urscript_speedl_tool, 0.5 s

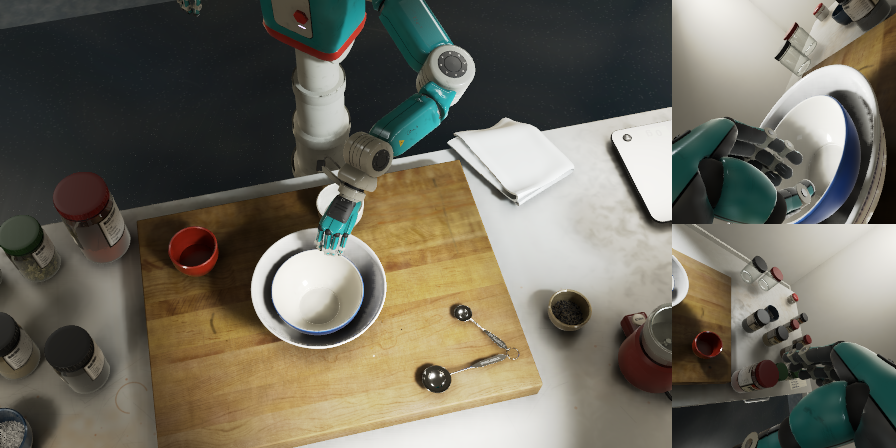R -198 780 878, 0 100 0, -54 0 -84, 63, tips 10 -8 81, 14 69 82, 3 70 83, -8 70 80, -19 69 68. L -40 1100 648, -17 96 -23, 45 28 85, 11, tips 10 -18 81, 15 -39 82, 1 -38 83, -8 -38 78, -18 -41 71. Camera 1248, -2 85 53, 100 2 0

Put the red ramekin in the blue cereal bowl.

speedl(in_tool([-0.001, 0.000, 0.000, 0.00, 0.00, 0.00]), a=5) # right
rq_move(0) # right
set_thumb([0.000, 0.000, 0.000]) # right
set_index([0.000, 0.000, 0.000]) # right
set_middle([0.000, 0.000, 0.000]) # right
set_ring([0.000, 0.000, 0.000]) # right
set_little([0.000, 0.000, 0.000]) # right
speedl(in_tool([0.162, -0.046, -0.021, -0.04, 0.30, -0.50]), a=5) # left
rq_move(204) # left
set_thumb([0.000, 0.000, 0.002]) # left
set_index([-0.002, -0.006, 0.002]) # left
set_middle([0.002, -0.007, 0.002]) # left
set_ring([0.000, -0.007, 0.002]) # left
set_little([0.000, -0.005, 0.001]) # left
